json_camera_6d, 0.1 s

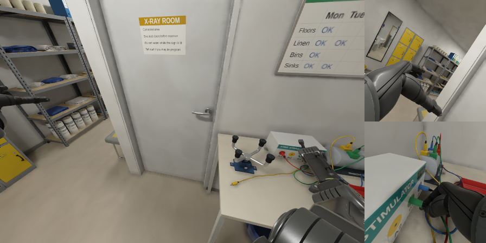R 702 229 699, 12 43 89, 97 12 -19, 0, tips 6 44 100, 15 37 103, 6 38 53, -8 36 47, -18 35 43. L -402 -67 307, 2 -38 92, 97 23 7, 81, tips 13 10 103, 18 -89 104, 3 -89 105, -11 -90 102, -24 -88 86. Base. Head -28 33. Camera 605, 0 -84 -54
{"right": {"position": [0.702, 0.229, 0.699], "rotation": [0.192, -0.894, 0.405, 0.974, 0.124, -0.189], "gripper": 0.000, "thumb": [0.006, 0.044, 0.100], "index": [0.015, 0.037, 0.103], "middle": [0.006, 0.038, 0.053], "ring": [-0.008, 0.036, 0.047], "little": [-0.018, 0.035, 0.043]}, "left": {"position": [-0.402, -0.067, 0.307], "rotation": [0.235, -0.895, -0.378, 0.972, 0.225, 0.070], "gripper": 0.081, "thumb": [0.013, 0.010, 0.103], "index": [0.018, -0.089, 0.104], "middle": [0.003, -0.089, 0.105], "ring": [-0.011, -0.090, 0.102], "little": [-0.024, -0.088, 0.086]}, "base": [0.000, 0.000, 0.000], "head": [-0.488, 0.575]}

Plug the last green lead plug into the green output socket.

{"right": {"position": [0.699, 0.227, 0.697], "rotation": [0.181, -0.896, 0.406, 0.977, 0.116, -0.181], "gripper": 0.000, "thumb": [0.015, 0.056, 0.093], "index": [0.019, 0.019, 0.092], "middle": [0.006, 0.038, 0.054], "ring": [-0.008, 0.036, 0.047], "little": [-0.018, 0.035, 0.043]}, "left": {"position": [-0.402, -0.068, 0.312], "rotation": [0.233, -0.897, -0.376, 0.972, 0.224, 0.069], "gripper": 0.081, "thumb": [0.013, 0.010, 0.103], "index": [0.018, -0.089, 0.104], "middle": [0.003, -0.089, 0.105], "ring": [-0.011, -0.090, 0.102], "little": [-0.024, -0.088, 0.086]}, "base": [0.000, 0.000, 0.001], "head": [-0.485, 0.578]}
